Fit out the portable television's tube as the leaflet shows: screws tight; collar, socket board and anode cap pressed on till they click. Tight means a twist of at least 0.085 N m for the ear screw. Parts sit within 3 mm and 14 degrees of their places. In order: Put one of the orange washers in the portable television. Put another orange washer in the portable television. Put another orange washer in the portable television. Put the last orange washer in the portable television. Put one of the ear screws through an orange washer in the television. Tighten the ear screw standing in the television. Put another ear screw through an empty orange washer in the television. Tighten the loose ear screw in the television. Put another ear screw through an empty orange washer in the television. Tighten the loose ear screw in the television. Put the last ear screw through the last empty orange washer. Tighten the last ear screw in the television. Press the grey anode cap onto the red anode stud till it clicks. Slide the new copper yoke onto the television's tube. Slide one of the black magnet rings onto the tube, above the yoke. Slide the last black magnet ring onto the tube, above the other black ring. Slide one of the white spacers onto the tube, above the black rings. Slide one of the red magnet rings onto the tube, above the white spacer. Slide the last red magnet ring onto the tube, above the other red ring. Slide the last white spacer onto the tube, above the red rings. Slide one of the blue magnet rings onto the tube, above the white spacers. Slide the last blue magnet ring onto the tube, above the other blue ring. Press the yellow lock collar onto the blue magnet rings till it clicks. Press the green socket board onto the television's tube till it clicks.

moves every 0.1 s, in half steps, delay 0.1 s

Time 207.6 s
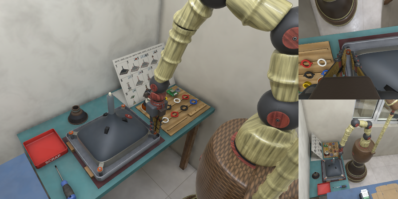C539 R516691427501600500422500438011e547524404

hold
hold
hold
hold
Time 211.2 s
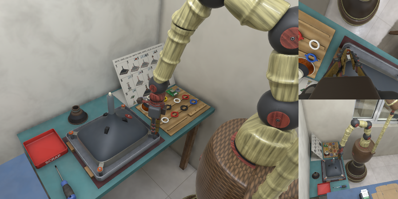C539 R515691426500600500472500404014e546524404

hold
hold
hold
hold
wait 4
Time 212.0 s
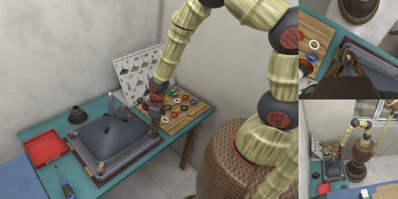C539 R515691426500600500472500404014e546524404

hold
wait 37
R506478506
R510460517500498500500
R521456551502488501500
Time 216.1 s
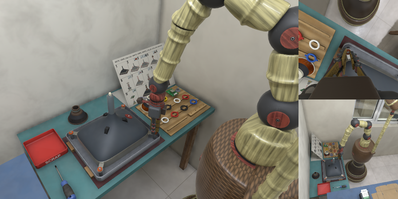C539 R516687428500600500473500404015e549521403

R536470582500476500511
R545486605500472500500
R546496611500470500500
R544500610500470500500
